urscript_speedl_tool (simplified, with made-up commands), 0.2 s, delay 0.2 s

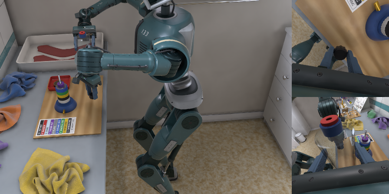R -309 746 1331, 8 35 -93, -100 0 -9, 70. L -268 906 1162, 1 100 0, -70 1 71, 34. Base. Camera 1003, -1 62 78, 100 2 0

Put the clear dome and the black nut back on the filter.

right: speedl(in_tool([0.074, 0.129, 0.123, 0.00, 0.00, 0.00]), a=5)
right: rq_move(110)
left: speedl(in_tool([0.028, -0.020, -0.067, 0.01, 0.04, -0.38]), a=5)
left: rq_move(193)
set_base([0.000, 0.000, 0.00])
